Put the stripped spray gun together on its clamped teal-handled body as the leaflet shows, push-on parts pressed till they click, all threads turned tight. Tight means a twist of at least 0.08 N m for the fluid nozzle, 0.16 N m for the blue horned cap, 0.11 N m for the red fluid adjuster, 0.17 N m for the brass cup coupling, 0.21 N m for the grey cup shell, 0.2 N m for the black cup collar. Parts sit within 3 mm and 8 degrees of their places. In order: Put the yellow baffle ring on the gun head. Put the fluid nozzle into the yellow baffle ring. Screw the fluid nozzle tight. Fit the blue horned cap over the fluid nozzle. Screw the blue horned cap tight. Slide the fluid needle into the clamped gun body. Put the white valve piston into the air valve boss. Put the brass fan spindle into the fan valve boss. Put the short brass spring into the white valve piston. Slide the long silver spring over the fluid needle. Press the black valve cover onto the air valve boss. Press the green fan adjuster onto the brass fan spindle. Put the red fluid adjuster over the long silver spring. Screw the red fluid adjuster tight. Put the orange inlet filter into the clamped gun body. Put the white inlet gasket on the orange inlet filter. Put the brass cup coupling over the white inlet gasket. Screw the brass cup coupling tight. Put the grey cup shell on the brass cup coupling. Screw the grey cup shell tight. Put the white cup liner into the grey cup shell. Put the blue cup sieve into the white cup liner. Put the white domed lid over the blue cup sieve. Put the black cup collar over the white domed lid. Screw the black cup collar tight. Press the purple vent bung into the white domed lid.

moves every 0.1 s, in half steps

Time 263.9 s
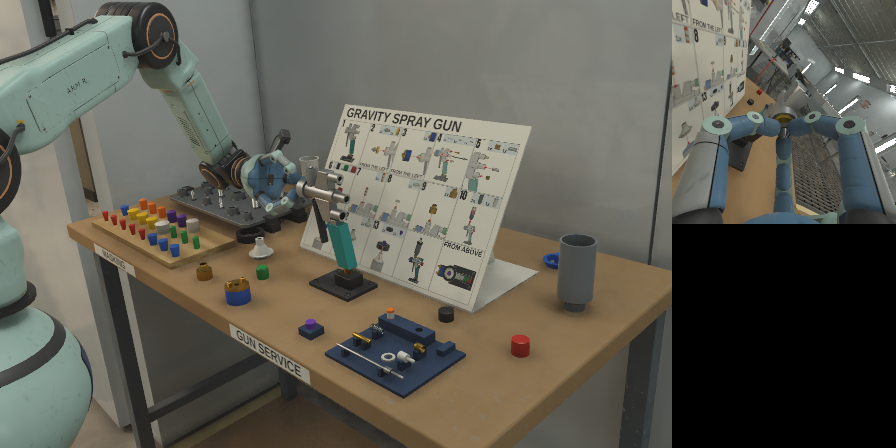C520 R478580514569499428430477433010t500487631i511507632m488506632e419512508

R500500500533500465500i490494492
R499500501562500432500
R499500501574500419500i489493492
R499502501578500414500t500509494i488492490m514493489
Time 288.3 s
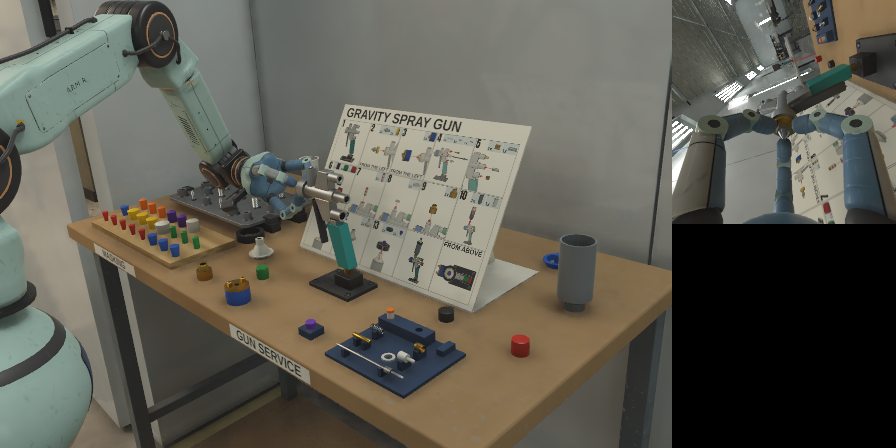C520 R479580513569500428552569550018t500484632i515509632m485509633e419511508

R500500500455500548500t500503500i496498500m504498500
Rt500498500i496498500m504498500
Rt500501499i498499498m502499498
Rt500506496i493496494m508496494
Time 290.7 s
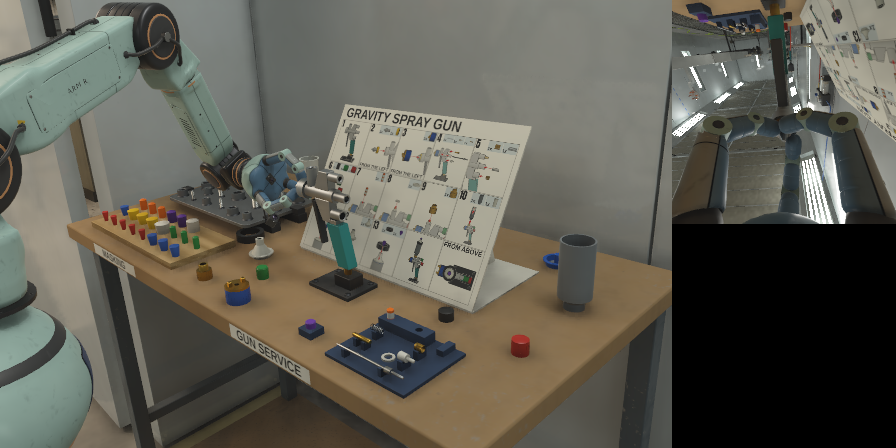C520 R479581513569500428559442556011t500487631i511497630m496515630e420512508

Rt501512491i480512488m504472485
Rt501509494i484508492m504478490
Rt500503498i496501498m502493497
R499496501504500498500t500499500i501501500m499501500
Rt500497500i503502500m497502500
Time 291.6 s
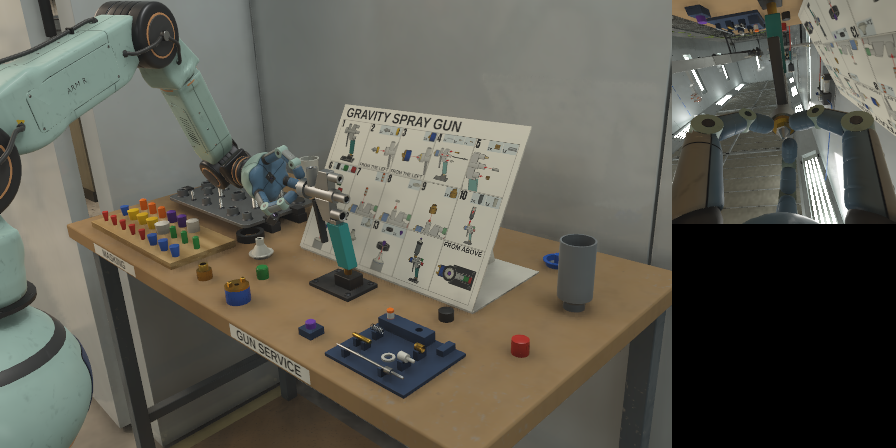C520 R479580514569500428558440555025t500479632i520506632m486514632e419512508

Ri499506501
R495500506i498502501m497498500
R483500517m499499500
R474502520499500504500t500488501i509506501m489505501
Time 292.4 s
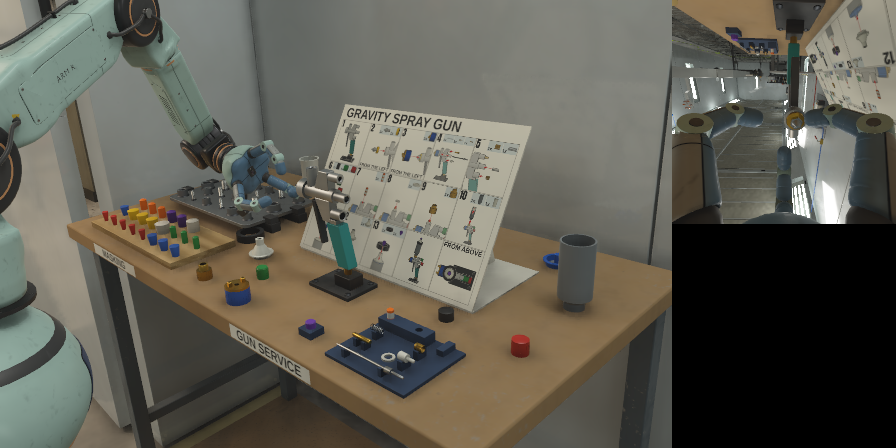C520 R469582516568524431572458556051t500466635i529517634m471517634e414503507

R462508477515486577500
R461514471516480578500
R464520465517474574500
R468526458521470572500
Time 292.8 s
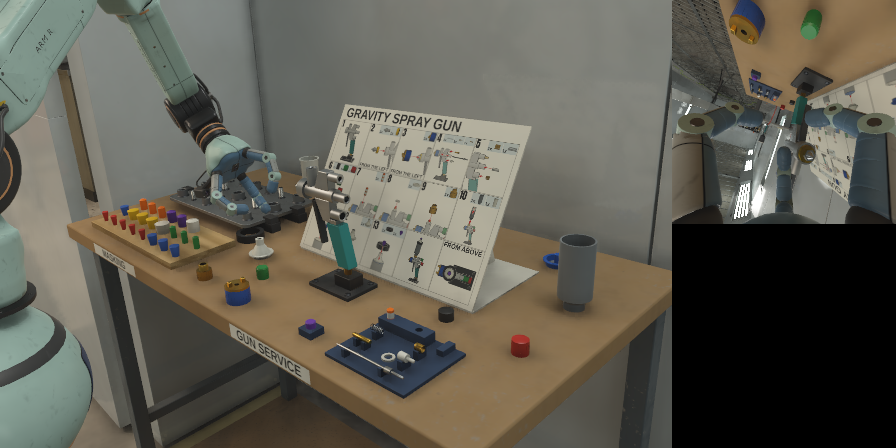C520 R460587509553566446574495567051t500466635i529517635m471517634e412481493

R470532449523466571500
R472540444527462566500
R474546439531458565500
R478544443530458556500
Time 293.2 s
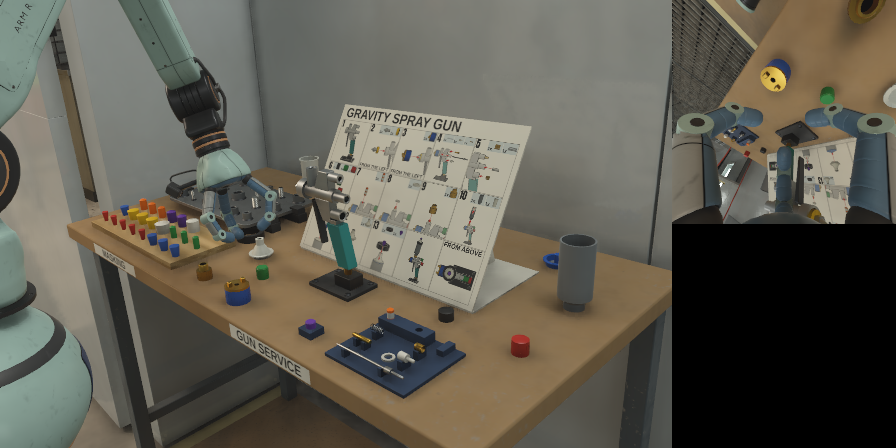C520 R453597497525593474549511587051t500466635i529517635m471517634e415466475

R483540450530462545500
R485538457528466538500
R488534465525472530500
R491530474521478521500
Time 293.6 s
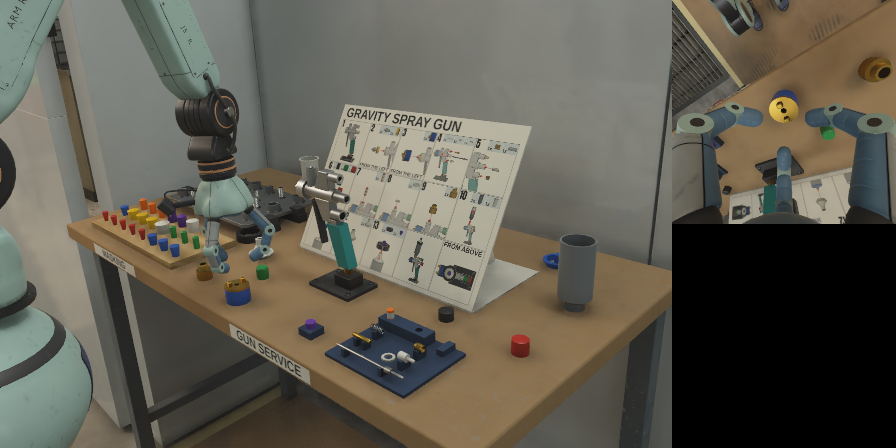C520 R449605489503600496525503597051t500466635i529517635m471517634e421464466

R496522483513486512500
R498516493
R499510499
R499506501
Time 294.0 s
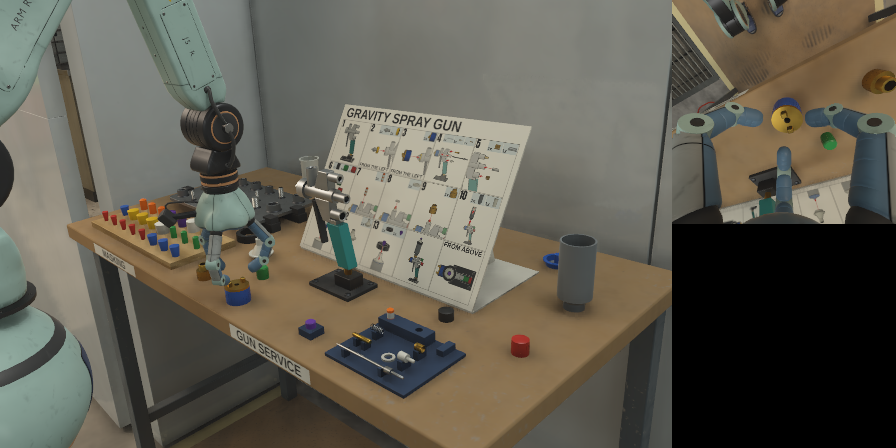C520 R449608488500600500521500598051t500466635i529517635m471517634e425465465

hold
R500502500
hold
hold
hold
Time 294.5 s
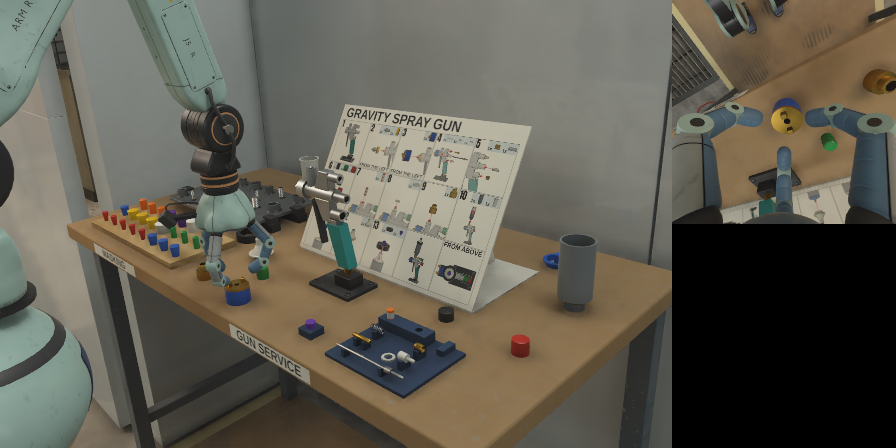C520 R449609488500600500521500598051t500466635i529517635m471517634e425465465

R502520504
R503540508
R503542508
R500532503t500506498i496497498m505497498
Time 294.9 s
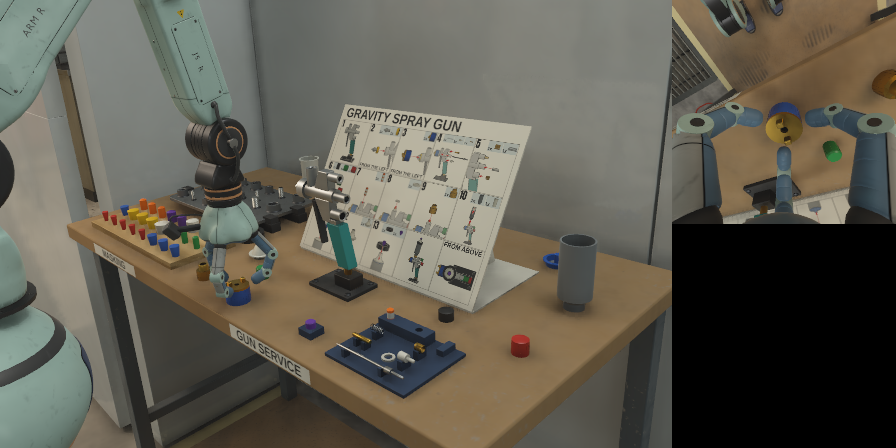C520 R449615489500600500521500598051t500466635i529517635m471517634e429470470

R500518500
hold
Ri495497500m504497500
Ri496498500m503498500
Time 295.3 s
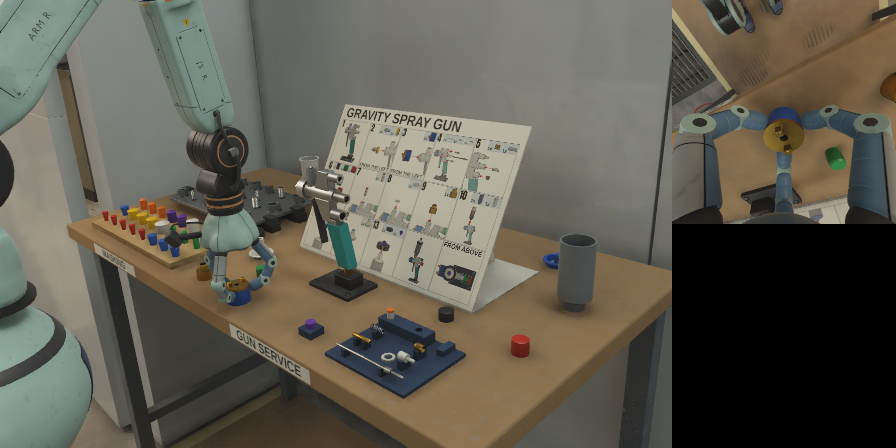C520 R449618489500600500521500598040t500472633i525514633m476514633e430472471

hold
Rt500503499m501500499
Rt500506498i495497497m505497497
Rt500509497i490495495m509495495
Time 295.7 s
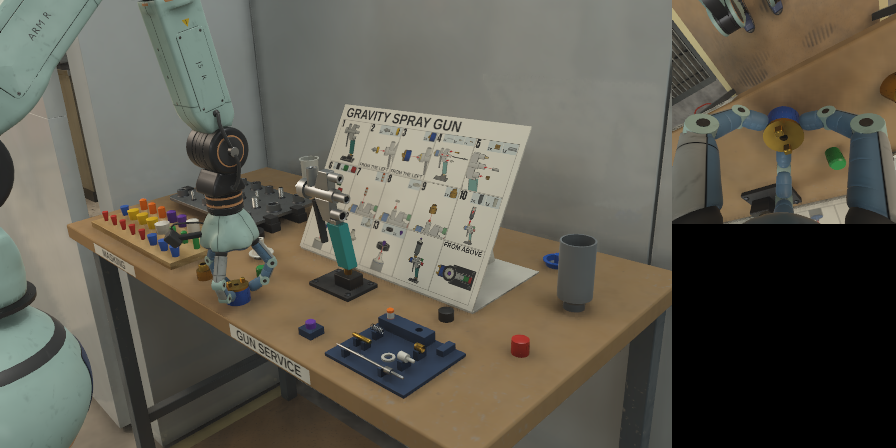C520 R449618489500600500521500598037t500473632i523513633m477513632e430472471

Rt500509496i488493493m512493494
R500498500
R501488501499498501500
R502476504497492500500
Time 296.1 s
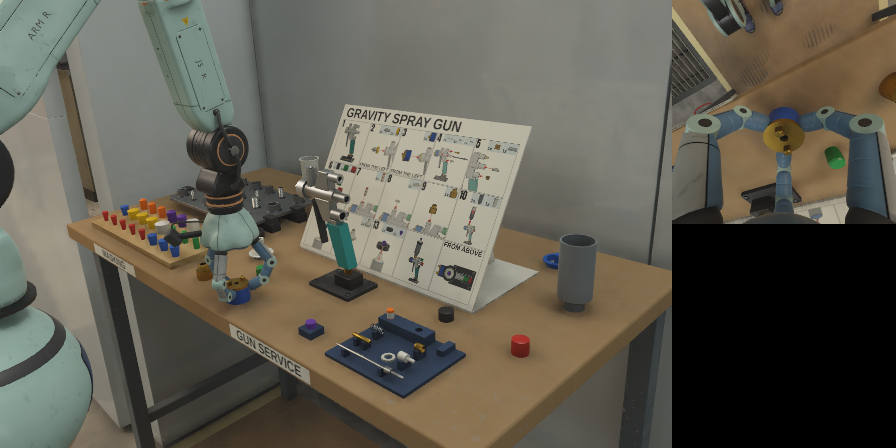C520 R449617489500600500520500598035t500474633i522513632m478513632e430471470

R507470514491476492500m511494494
R510466525482456487500i490494494m510495495
R512462535471434485500t500507496
R514460539461420484500i491495495m509495496
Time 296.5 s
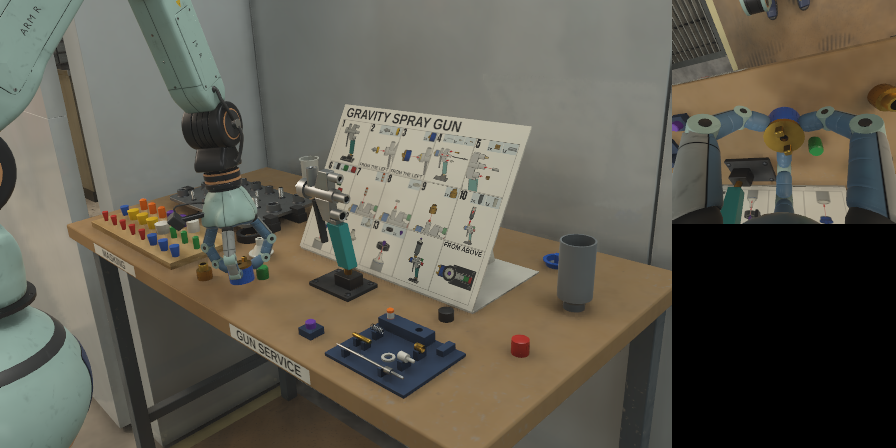C520 R451609494509599488489513599035t500475632i522513632m478513632e423468472

R515460543455414487500
R514458544450414490500t500506497
R513460546445418496500
R511460547438418501500i492495495
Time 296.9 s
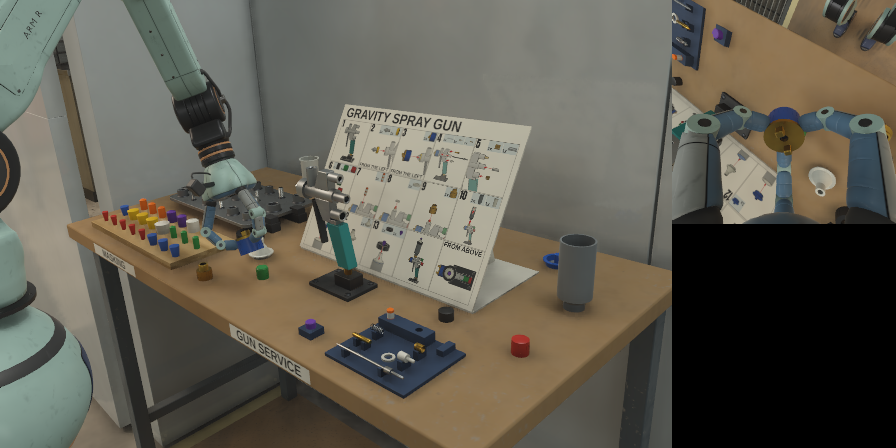C520 R455600503531589466436546562035t500475632i522513632m477513632e417471481

R510464543432424507500
R510468540430428510500
R511472539427434516500
R514474536422440519500
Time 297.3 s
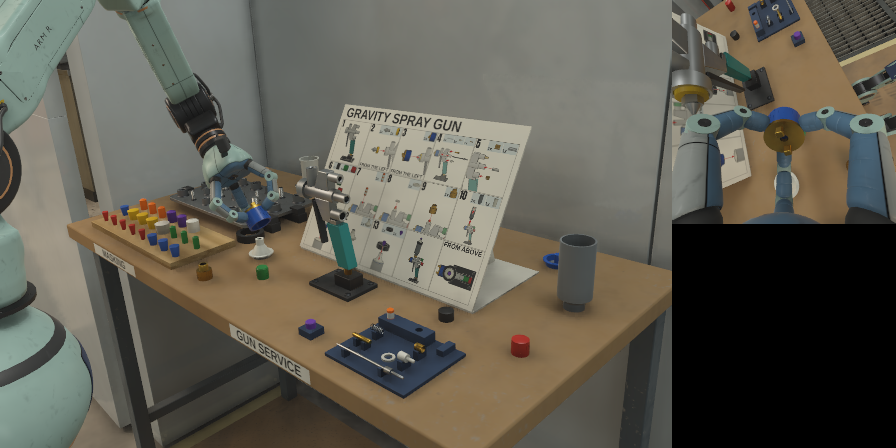C520 R458592512550569448417554491036t500475632i522513632m477513632e413480493

R516476533418444524500
R516478530415450527500
R519482524413458529500
R521484521408464531500
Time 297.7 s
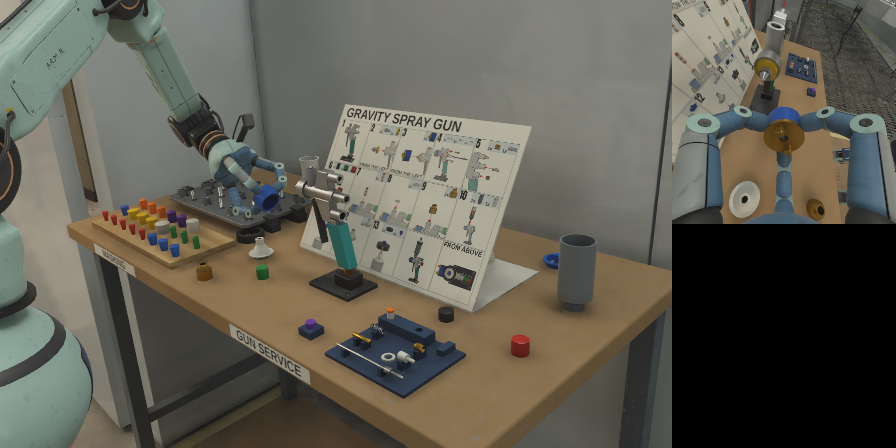C520 R462585518563541434424513436036t500475632i522513632m477513632e411495504

R525488517410472532500
R528490514409478534500
R527492508418486532500t500507497i491495496m510495495
R524496503435492525500
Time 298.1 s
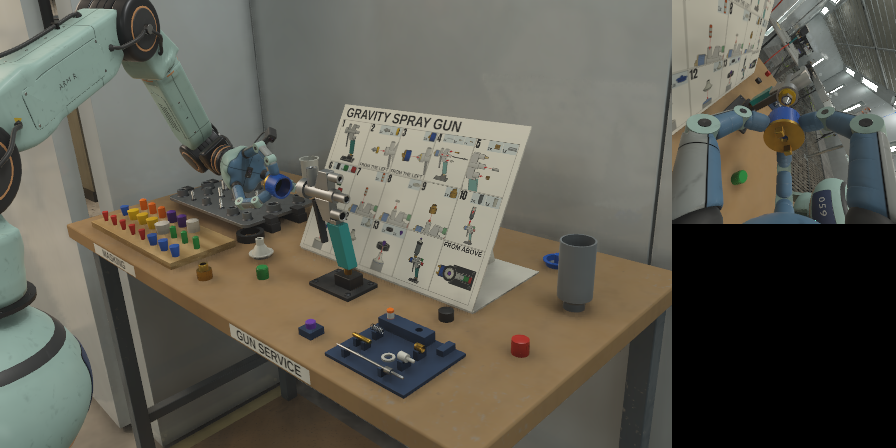C520 R468581522569510428440453435035t500475632i522513632m477513632e412510510

R521498494457496515500
R521500489478498507500
R516500488492500503500
R511500488
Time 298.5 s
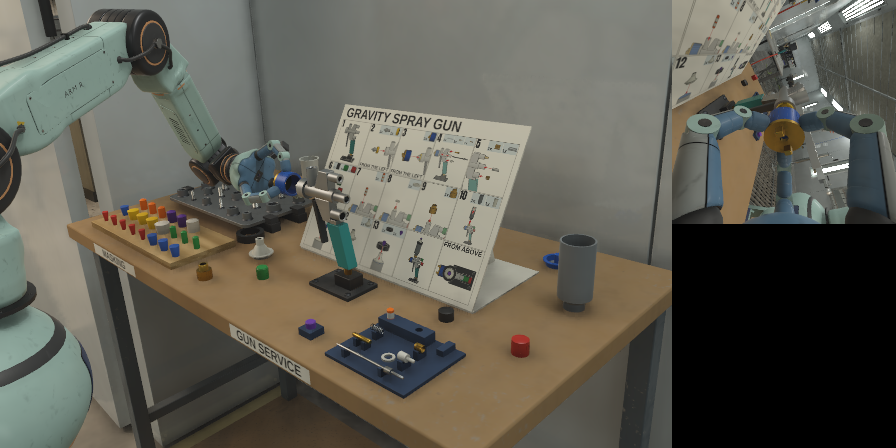C520 R473581521570500428445436446036t500475632i522513632m478513632e415514511

R508500491
hold
R501500499t500506497i492496496m509495495
hold
hold
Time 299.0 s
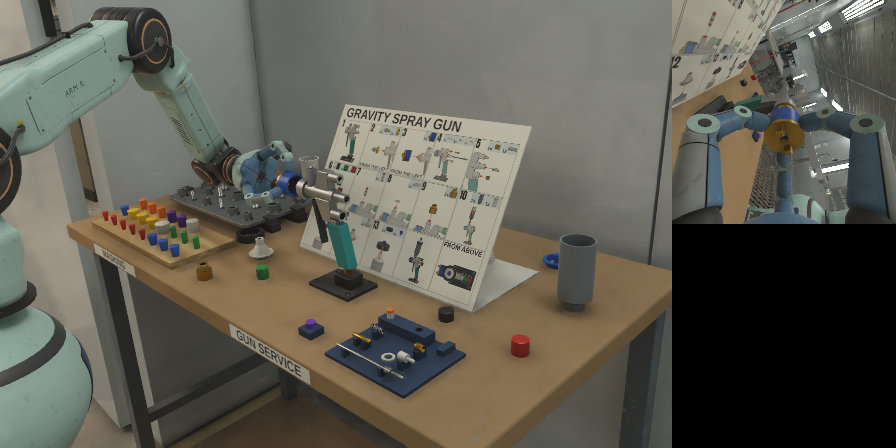C520 R474581519570500428445436447036t500475632i522513632m478513632e416514510

hold
hold
R507500493499500501500
R512498487497500503500
R515498484497500503500
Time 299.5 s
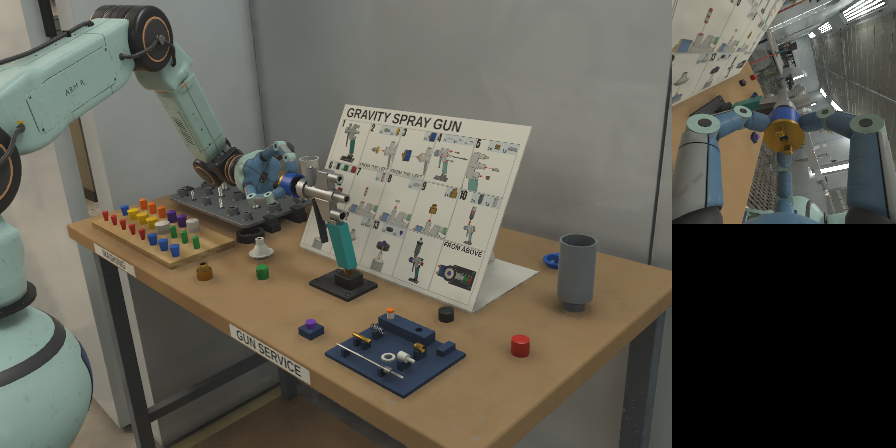C520 R475580517570500428446434447036t500475632i522513632m478513632e417513510

R515500484
R515500484
R512500487
R507500493
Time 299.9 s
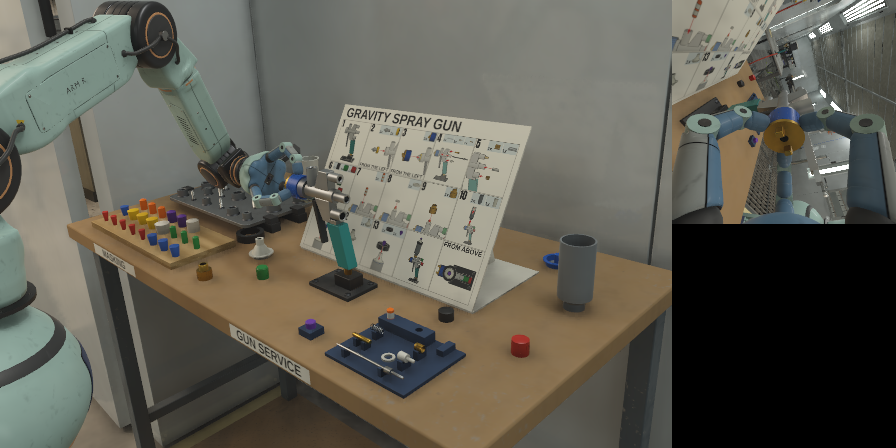C520 R478581514570500428447434448035t500475632i522513632m478513632e419511509

hold
Rt500507496i490495495m511495494
hold
R501500499505502494500t500508496i490494495
R501500499533500465500
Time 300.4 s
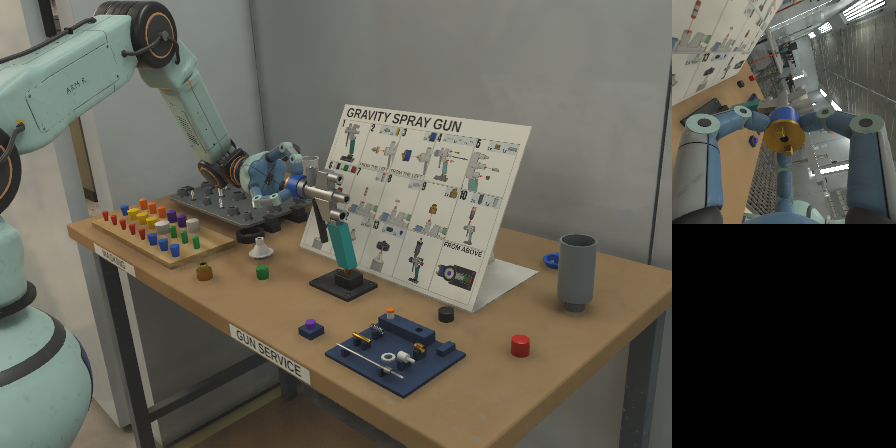C520 R478581514569500428445436447035t500475632i522513632m478514632e419512509

R501500499562500432500i489494495
R501500499577500416500
R501500499578500414500
R501500499580498413500
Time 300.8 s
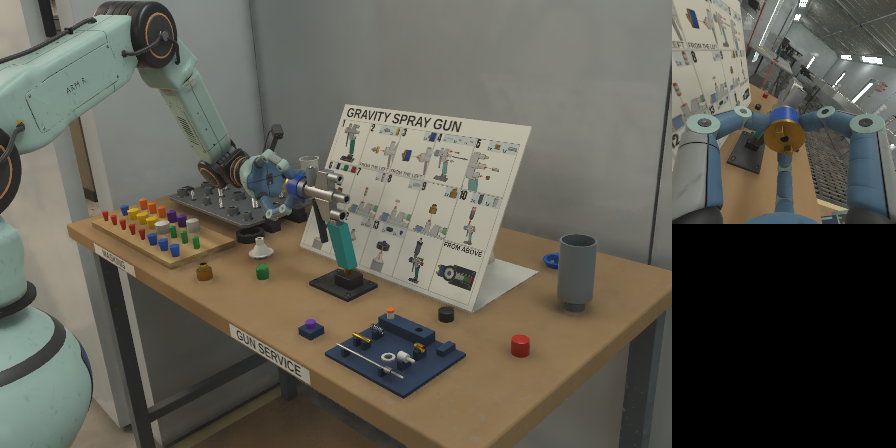C520 R478580514570500428428507430035t500475632i522513632m478514632e419512508

R501500499578498414500
R501500499580498416500
R501500499580500416500i490495495m510494495
R501500499578500414500
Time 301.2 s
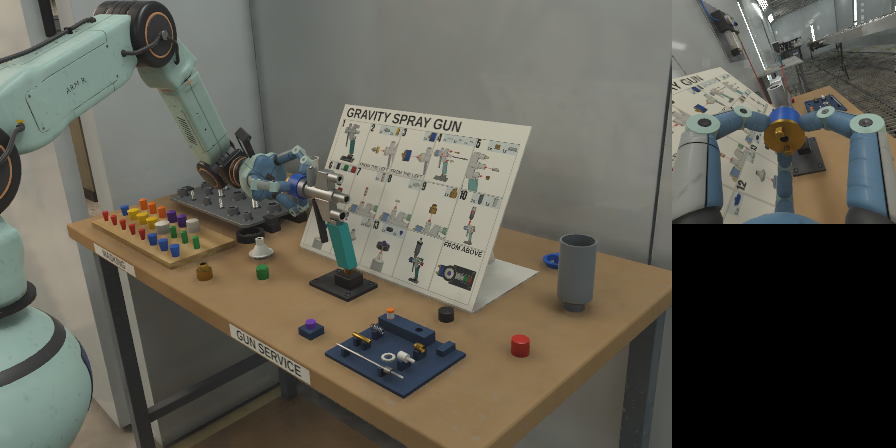C520 R478580514570500429459582459035t500475632i522513632m478514632e419511508

R501500499577500416500
R501500499578498414500
R501500499578498414500
R501500499580500413500
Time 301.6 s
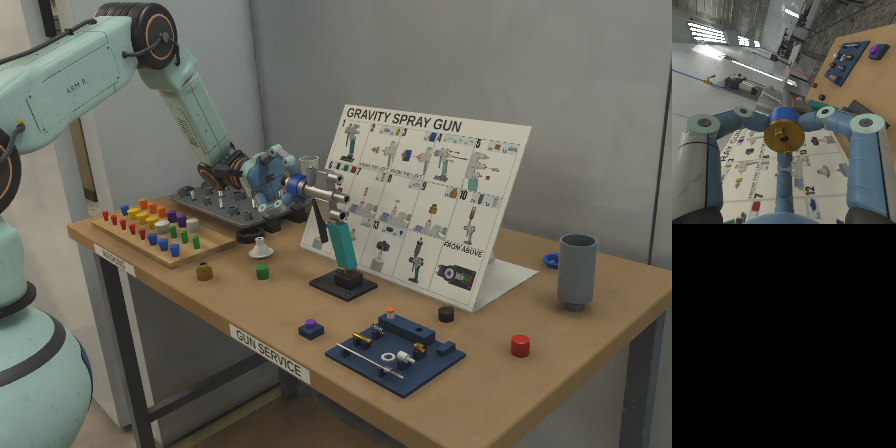C520 R478580514570498429519597517035t500475632i522513632m478514632e419512509

R501500499578500414500
R501500499578498414500
R501500499578498414500
R501500499580498416500
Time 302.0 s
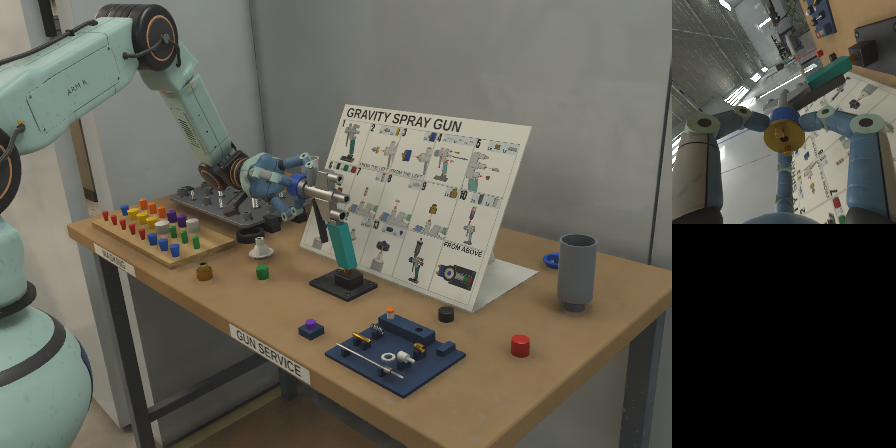C520 R478580514569498428566542562035t500475632i522513632m478514632e419513509

R501500499580500416500
R501500499580500413500
R503500500578500414500i489495495
R503500500577498416500
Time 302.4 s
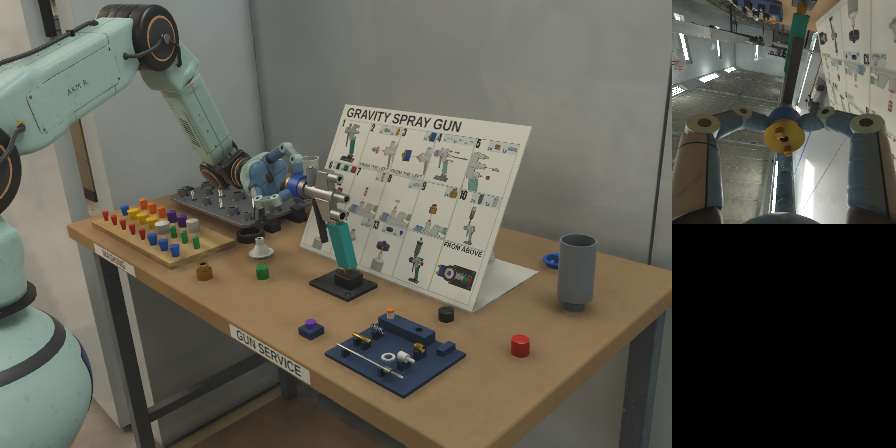C520 R478580514568499427566457562035t500475632i522513632m478514632e419513509

R501500499578498414500
R501500499578498414500
R501500499578500414500t500506497i491496496m508495496
R501500499577500416500t500502499i497499499m503498499
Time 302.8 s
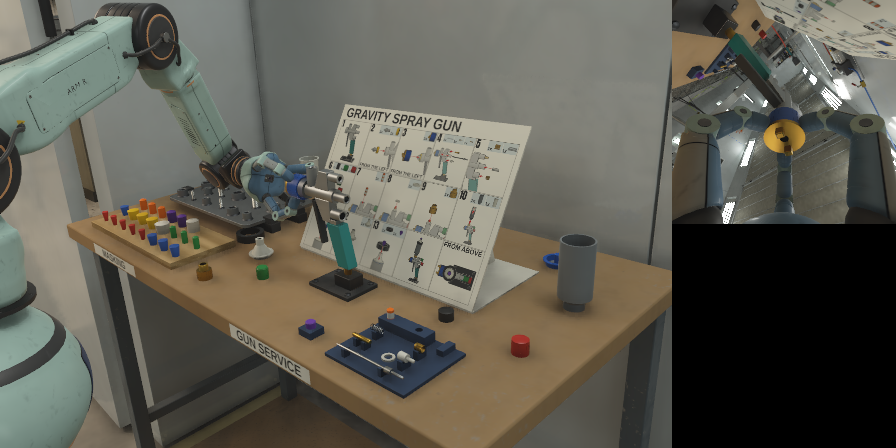C520 R478581514569500427518403517035t500475632i522513632m478514632e419512509

R501500499568498426500t500499500i501500500m499500500
R501500499513498485500t500497500i503501500m498501500
R500500500452500551500t500495500i504502500m496502500
R499500501426500581500t500494501i505503501m495503501
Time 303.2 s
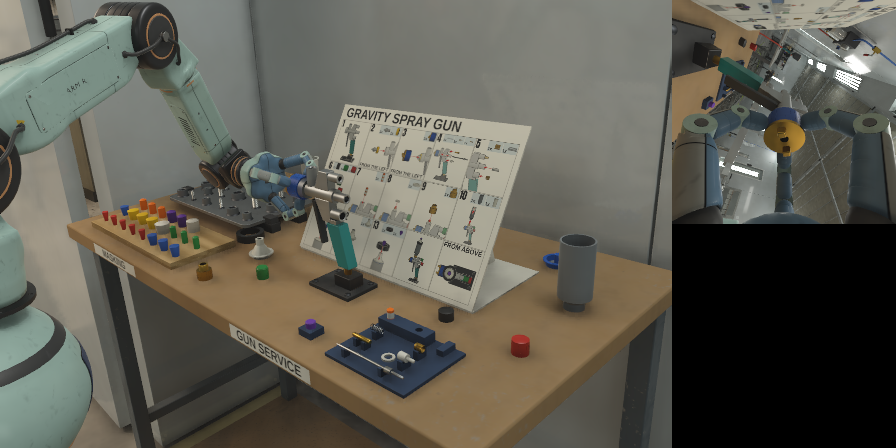C520 R478581514569500428506400506041t500471632i525514632m475515632e419512509

R497500503422500586500t500496501i503502501
R497500503420500584500m498501501
R499500501420500584500
R499500501422500586500
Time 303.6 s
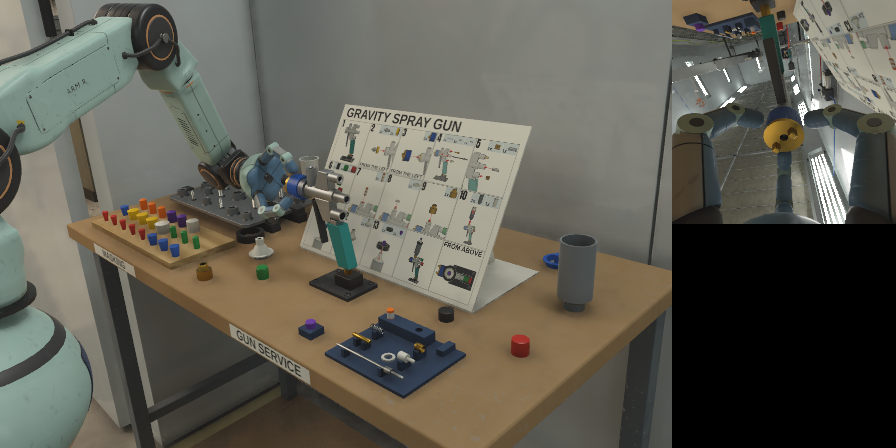C520 R478581515569499428559443557049t500468633i528516633m472517633e419512509

R499498501420502587500
R500500500420502587500
R500500500423500584500
R500500500422500586500
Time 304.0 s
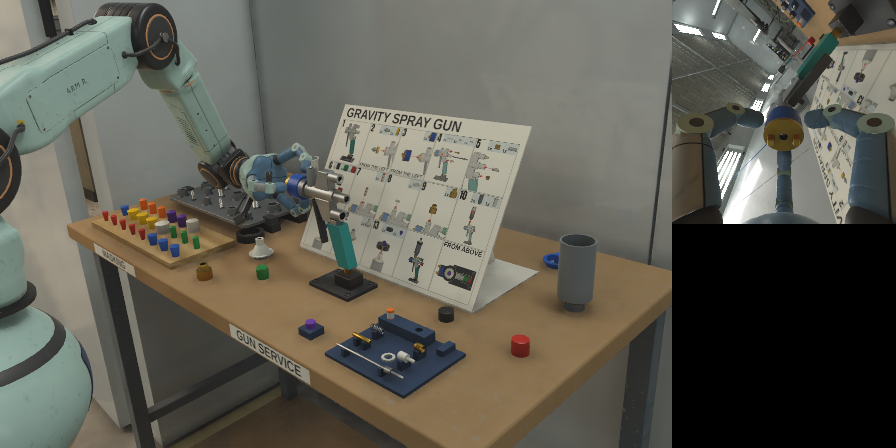C520 R478580515569500428569527567049t500467633i528516633m472517633e419512509

R500500500420502584500
R500500500420502584500
R500500500423500584500
R500500500422500586500
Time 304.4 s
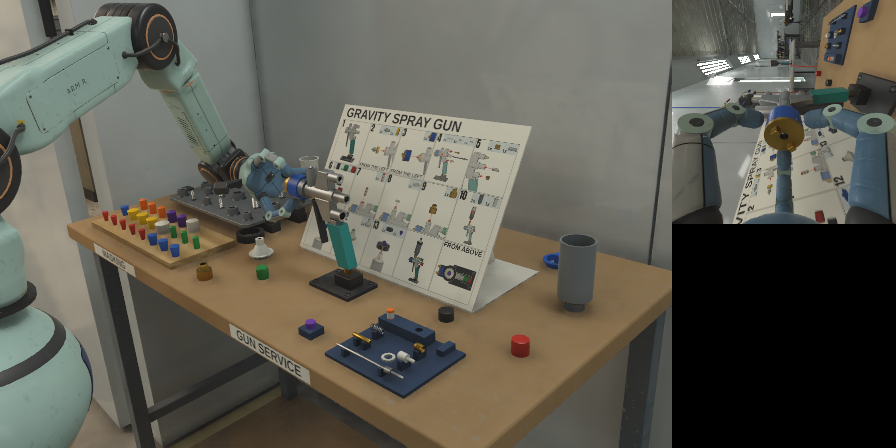C520 R478580515569500428529592528049t500467633i528516633m472517633e419512509

R500500500422500586500
R500500500422502586500
R500500500420502584500
R500500500420500584500
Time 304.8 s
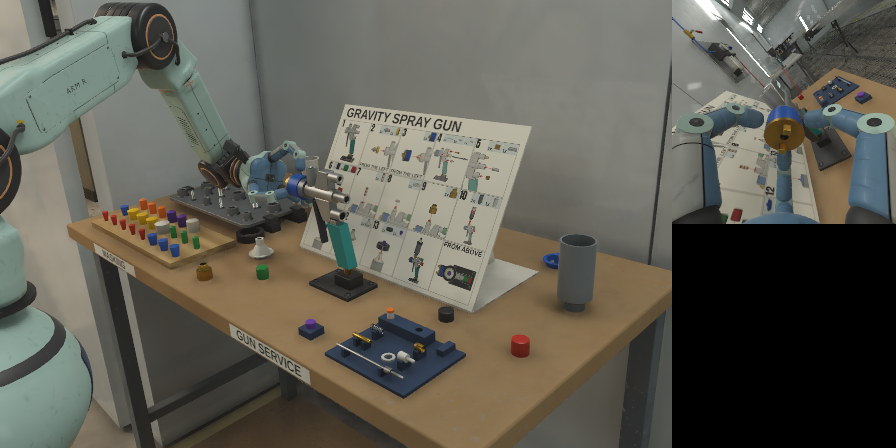C520 R478580515569499428468589468049t500467633i528516633m472517633e419512509

R500500500422500586500
R500500500423500584500
R500500500422500586500
R500500500422500586500
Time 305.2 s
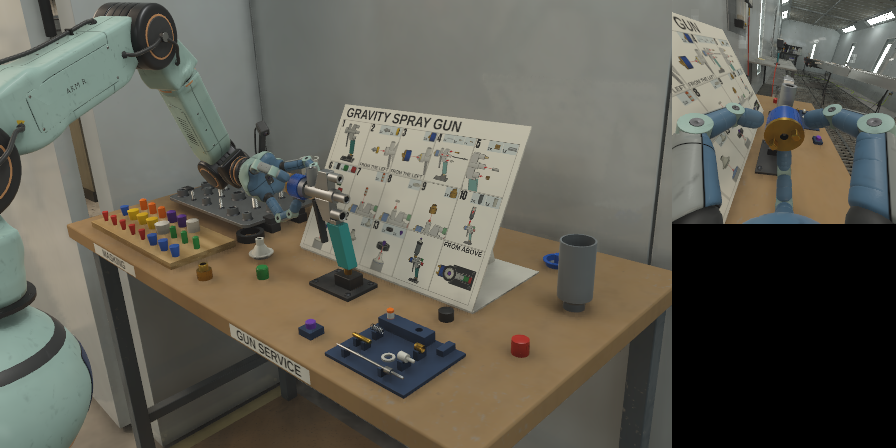C520 R478580515569500428430523432049t500467633i528516633m472517633e419512509

R500500500422502586500t500505499i496497499m504497499
R500500500420502584500
R500500500428500578500t500504500
R500500500455500551500i496498500m504498500
